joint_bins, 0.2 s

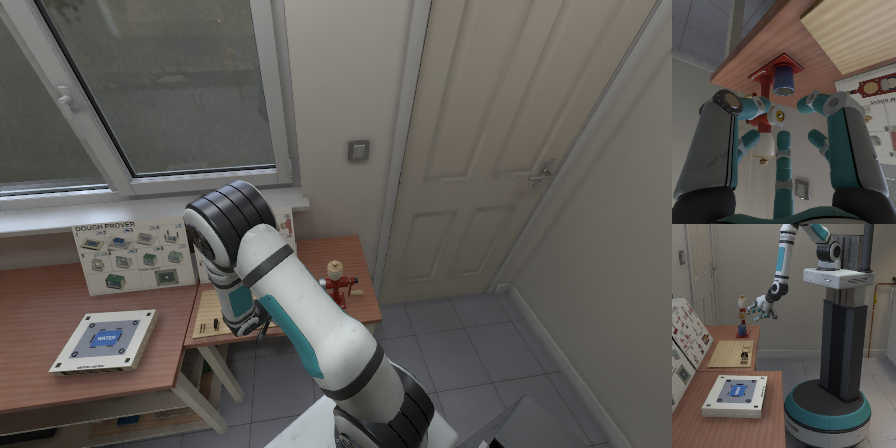R joints -12 46 123 -85 48 129, 508 -93 907, 23 -71 -66, 72 -34 61, 46, tips 0 -39 147, 36 -12 146, 24 33 147, -8 10 147, -38 -13 147. Torso joints 778. Base. Camera 8 135 1731, 58 -47 -67, -63 -78 0

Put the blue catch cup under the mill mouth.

done
